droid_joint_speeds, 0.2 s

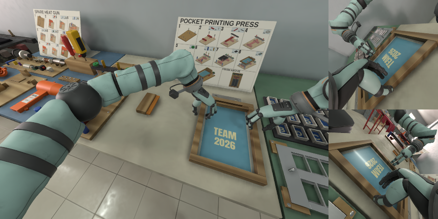R joints 73 94 -59 108 144 -67 -33, 488 -291 893, 0 0 -100, 26 96 0, 29, tips 13 19 104, 20 60 105, 6 60 105. L joints 101 24 -68 66 135 -80 -25, 539 -107 892, 0 0 -100, 27 96 0, 28, tips 13 -19 105, 20 -60 105, 5 -60 105. Torso joints 145. Base. Head 4 32. Camera 219 5 1253, 68 6 -73, 7 -100 -2

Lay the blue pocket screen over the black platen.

[-0.10, 0.01, -0.02, 0.05, -0.09, 0.15, -0.05, 0.64, 0.000, 0.000, 0.000, 0.000, 0.000, 0.000, 0.000, 0.000, 0.000, -0.08, -0.02, -0.01, 0.01, -0.08, 0.06, -0.04, 0.65, 0.000, 0.000, 0.000, 0.000, 0.000, 0.000, 0.000, 0.000, 0.000, 0.000, 0.000, 0.000, 0.00, 0.00, 0.00]
